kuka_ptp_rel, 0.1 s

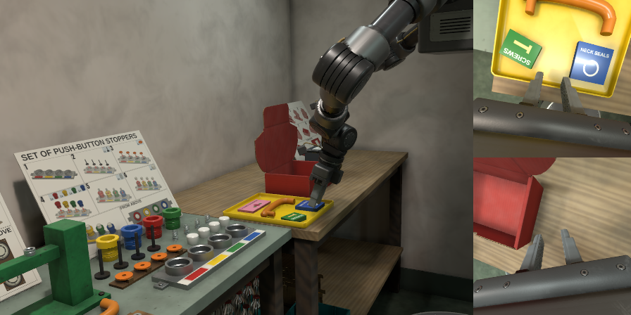R joints 58 38 -87 92 -49 -25 -79, 532 -198 874, 26 26 -93, 49 -86 -10, 30. L joints 35 49 -87 107 -29 -55 -68, 384 286 790, 35 0 -94, -1 -100 0, 30. Torso joints 889. Base. Camera -69 1464 1160, 51 -84 -18, -86 -51 -5

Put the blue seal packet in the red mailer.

R: PTP_REL {A1 -0.01, A2 0.00, A3 0.00, A4 -0.11, A5 0.04, A6 0.09, A7 -0.09}
L: PTP_REL {A1 0.47, A2 -1.23, A3 0.76, A4 -0.25, A5 -2.42, A6 -0.59, A7 1.74}
L: GRIP(51.2)
